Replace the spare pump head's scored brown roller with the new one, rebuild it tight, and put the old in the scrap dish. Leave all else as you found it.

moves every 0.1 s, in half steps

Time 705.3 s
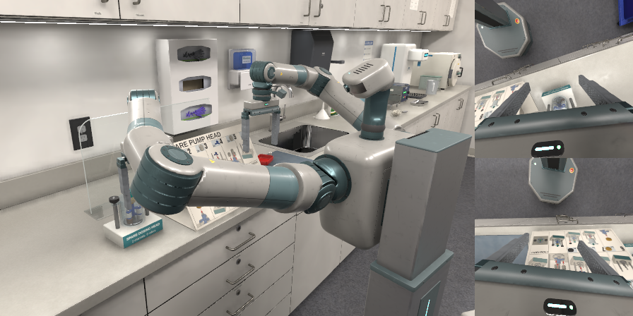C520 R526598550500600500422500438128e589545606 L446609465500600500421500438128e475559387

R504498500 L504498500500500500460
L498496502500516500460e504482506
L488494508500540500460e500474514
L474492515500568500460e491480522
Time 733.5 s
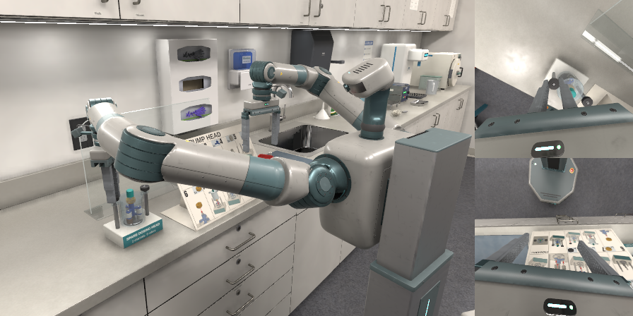C520 R526598550500600500422500438128e589545606 L412618484500600501493499600026e459556413

L504496500498346500500
L504496500498346500500
L504496500498346500500
L504496500500346500500
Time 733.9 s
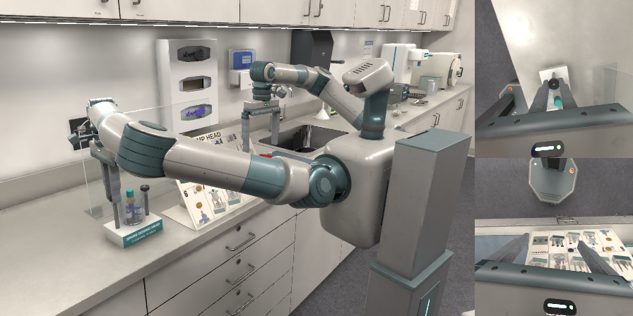C520 R526598550500600500422500438128e589545606 L412618484500600501428500569026e460553413

L504496500500346500500
L502496500500346500500
L502496500500346500500
L502496500500346500500
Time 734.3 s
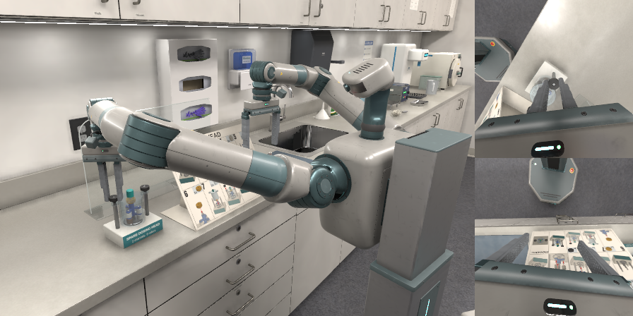C520 R526598550500600500422500438128e589545606 L413618484500600500401500483026e462549414

L502496500500346500500
L502496500500346500500
L502496500500346500500
L502496500500346500500
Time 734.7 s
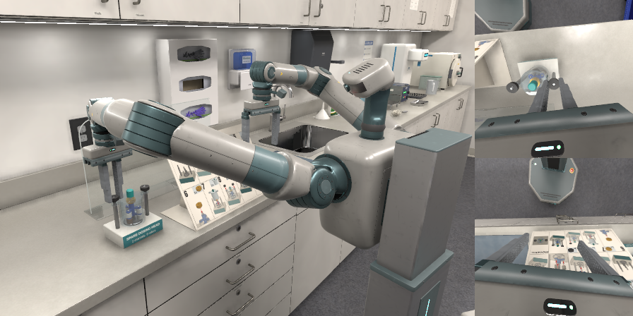C520 R526598550500600500422500438128e589545606 L413618484500600500446500416026e464544416

L502496500500346500500
L502496500500346500500
L502496500500346500500
L502496500500346500500
